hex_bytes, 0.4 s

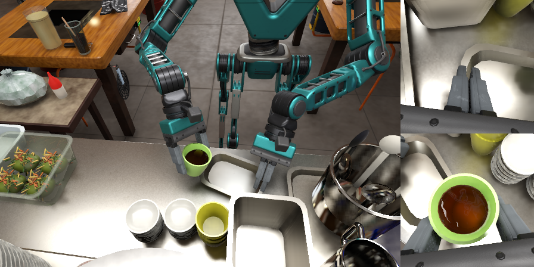R -43 510 341, 22 82 -53, -75 -20 -63, 69. L 123 561 300, -30 77 -56, -89 -1 46, 6. Camera 591, -4 76 65, 100 5 0

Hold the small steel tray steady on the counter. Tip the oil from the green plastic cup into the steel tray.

8E473E89D8647E96EF4E7800800800800800800F4F
